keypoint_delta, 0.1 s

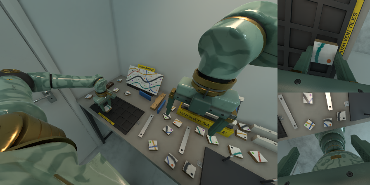R 148 238 163, 0 100 0, 81 0 -58, 110. L -226 494 440, 0 100 -1, -58 -1 -82, 45. Base. Head 36 39. Camera 546, 0 63 78, 100 0 0

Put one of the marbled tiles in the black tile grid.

R500500500 L500507497506499509494499493
